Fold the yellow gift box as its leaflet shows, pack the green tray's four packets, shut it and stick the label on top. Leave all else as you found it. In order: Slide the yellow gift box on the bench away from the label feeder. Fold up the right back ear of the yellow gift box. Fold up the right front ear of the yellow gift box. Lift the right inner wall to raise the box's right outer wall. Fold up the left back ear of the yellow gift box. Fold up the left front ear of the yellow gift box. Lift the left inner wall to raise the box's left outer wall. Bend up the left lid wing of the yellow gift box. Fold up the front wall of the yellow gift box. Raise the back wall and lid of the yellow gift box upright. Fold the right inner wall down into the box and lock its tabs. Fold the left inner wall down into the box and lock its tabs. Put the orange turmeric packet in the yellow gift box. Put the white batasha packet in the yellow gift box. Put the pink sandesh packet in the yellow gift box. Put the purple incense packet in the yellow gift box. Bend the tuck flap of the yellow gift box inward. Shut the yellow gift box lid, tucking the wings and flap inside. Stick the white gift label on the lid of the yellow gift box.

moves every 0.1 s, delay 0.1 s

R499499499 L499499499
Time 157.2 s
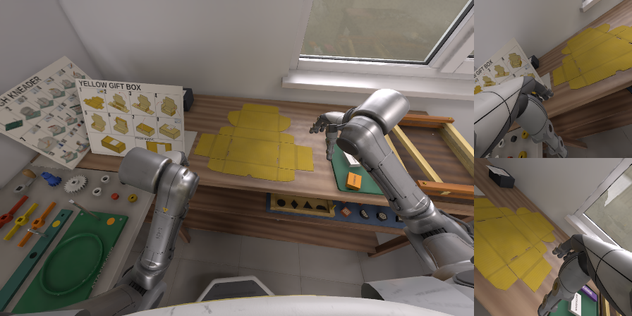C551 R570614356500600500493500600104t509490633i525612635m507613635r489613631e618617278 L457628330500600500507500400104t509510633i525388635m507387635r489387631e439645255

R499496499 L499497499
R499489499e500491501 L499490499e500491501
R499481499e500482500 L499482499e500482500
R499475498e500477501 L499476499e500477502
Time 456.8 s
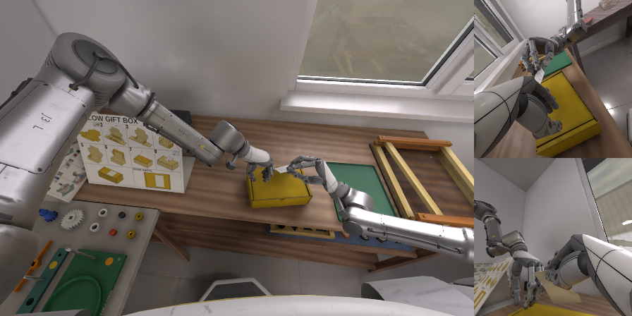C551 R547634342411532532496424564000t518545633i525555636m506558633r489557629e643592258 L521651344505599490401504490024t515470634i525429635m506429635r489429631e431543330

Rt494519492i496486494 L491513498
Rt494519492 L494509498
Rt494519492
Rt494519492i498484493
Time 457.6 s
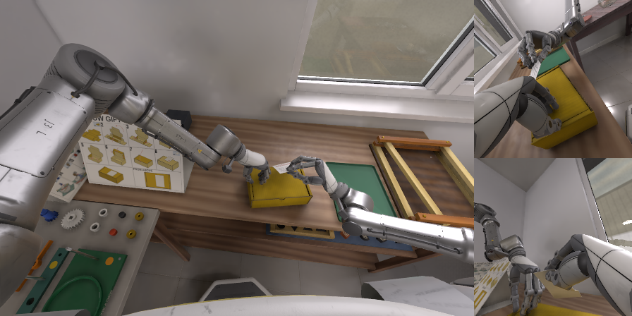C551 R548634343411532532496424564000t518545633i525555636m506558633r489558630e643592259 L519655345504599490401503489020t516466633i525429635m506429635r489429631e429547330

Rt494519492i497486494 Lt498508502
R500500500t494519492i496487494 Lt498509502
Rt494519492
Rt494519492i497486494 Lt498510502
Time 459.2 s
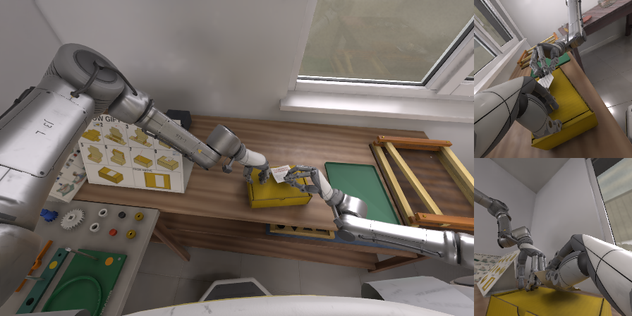C551 R547647340411535530487419557000t518545633i524556636m506557632r489557630e640598261 L519654345504599490401503490022t516468634i525429635m506429635r489429631e429547330

R498514494503496488500t494519492r500499499 Lt498514502
R498511496502497490500t494519492
R498506497501498494500t494519492
Rt494519492 Lt497514502
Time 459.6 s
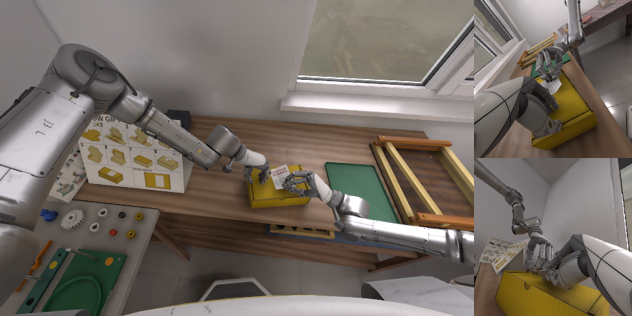C551 R547653338416548526471420553000t518545633i524556636m506557632r489557629e640596262 L519654345504599490401503490023t516468634i525429635m506429635r489429631e429547330

Rt494519492 Lt497515502
Rt494519492
Rt494519492
Rt494519492
R499496500500501502500t494519492i498486494 Lt497515502
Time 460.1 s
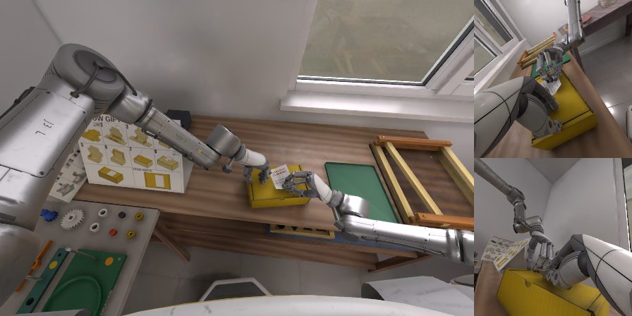C551 R547653337417549526470420553000t518545633i524556636m506557632r489557629e640596262 L519654345504599490401503490023t515469634i525429635m506429635r489429631e428547330

R500489502499502508500t494519492m500495498
R500484504497503512500t494519492
R499482506496504513500t494519492i497488495 Lt497515502
R498482507496505512500t494519492m499494497
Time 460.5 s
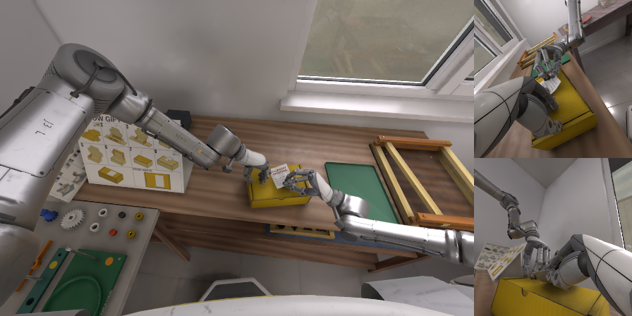C551 R547649339413541528480419555000t518545633i525555636m506558633r489557629e640597261 L519654345504599490401503490024t515469634i525429635m506429635r489429631e429547330

R498483508497505509500t494519492e499502501
R498485508497504506500t494519492e500499502
R498486507497504504500t494519492 Lt498513501
R497488504497505502500t494519492
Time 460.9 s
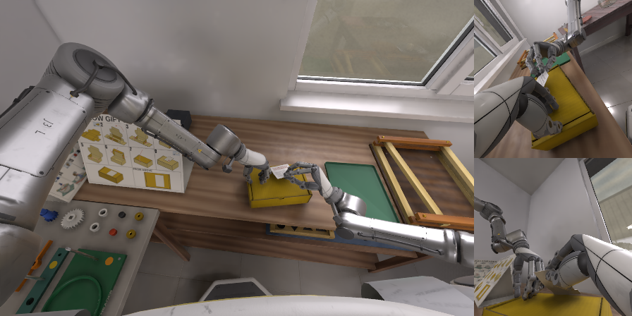C551 R546641343410529532495420560000t518545633i525556636m506558633r489557629e640598261 L519654345504599490401503490025t515471635i525429635m506429635r489429631e429547330

R496487501498506501500t494519492 Lt498512501
R496489499499506500500t494519492
R497494498t494519492
R498498499500501500500t494519492
